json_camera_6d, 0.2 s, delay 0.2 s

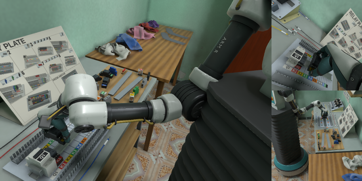R -256 137 550, -11 81 57, -92 -30 26, 52, tips 15 1 125, 15 89 128, 7 45 63, -10 43 56, -22 42 51. Base. Camera 1322, 11 -81 -57
{"arm": {"position": [-0.256, 0.137, 0.550], "rotation": [-0.380, 0.495, -0.781, -0.919, -0.301, 0.256], "gripper": 0.052, "thumb": [0.015, 0.001, 0.125], "index": [0.015, 0.089, 0.128], "middle": [0.007, 0.045, 0.063], "ring": [-0.010, 0.043, 0.056], "little": [-0.022, 0.042, 0.051]}, "base": [0.000, 0.000, 0.000]}

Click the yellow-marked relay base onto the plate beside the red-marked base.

{"arm": {"position": [-0.257, 0.139, 0.546], "rotation": [-0.380, 0.498, -0.780, -0.919, -0.302, 0.256], "gripper": 0.036, "thumb": [0.017, 0.026, 0.125], "index": [0.016, 0.073, 0.129], "middle": [0.007, 0.044, 0.064], "ring": [-0.010, 0.043, 0.056], "little": [-0.021, 0.041, 0.051]}, "base": [0.000, 0.000, 0.000]}
